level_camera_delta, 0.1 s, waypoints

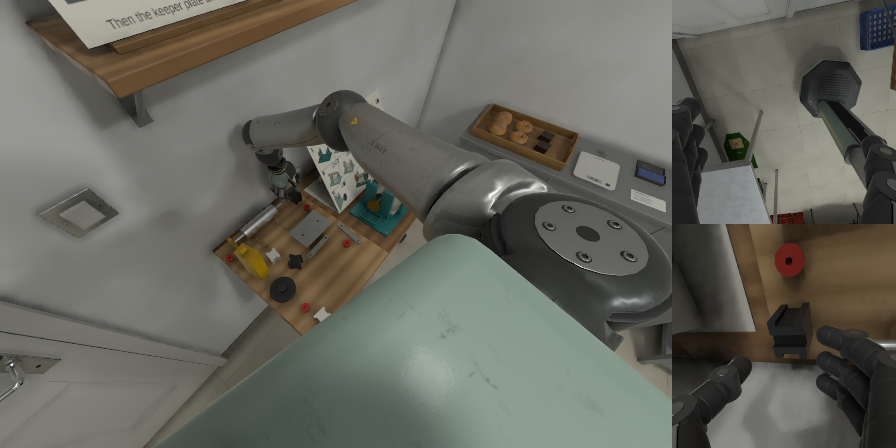R -165 678 616, 9 95 29, -67 28 -69, 54, tips 0 -36 145, 23 35 147, 0 35 147, -23 35 147. L -520 186 -152, 2 100 1, 81 -2 59, 126, tips 0 76 145, 23 -74 147, 0 -74 147, -23 -74 147. Base. Head -36 56. Camera 762, 0 83 55, 100 0 0

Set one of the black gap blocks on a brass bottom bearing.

R501500500500500501500t500499500i500501500m500501500r500501500 L501500500501500500500 B500500500 E501500
